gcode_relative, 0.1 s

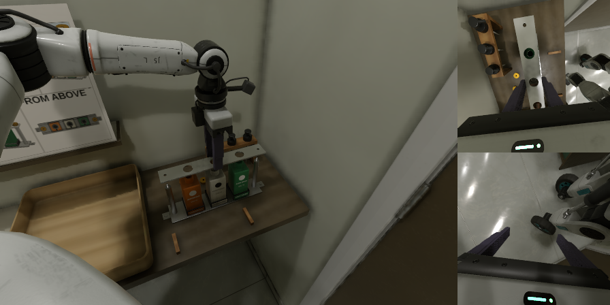R -136 -317 484, 2 35 -94, 89 42 18, 128. L 496 312 976, 0 1 -100, -57 -82 0, 43. Base. Head 32 40. Camera 142 45 1370, 65 41 -64, 53 -85 0

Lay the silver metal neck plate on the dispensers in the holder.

T2 G91 G1 X0.0 Y0.0 Z0.0 A0.0 B0.0 C0.0 S33.6
